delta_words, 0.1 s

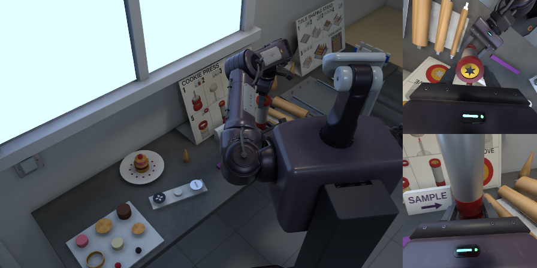R 251 1093 1163, -52 20 83, 85 0 53, 55. L 252 952 1158, 0 100 0, -38 0 -92, 61. Base. Camera 1136, 0 70 71, 100 1 0

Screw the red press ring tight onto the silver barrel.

R left 1 ccw 1 open 17 L right 1 near 1 cw 1 open 25 B500500500
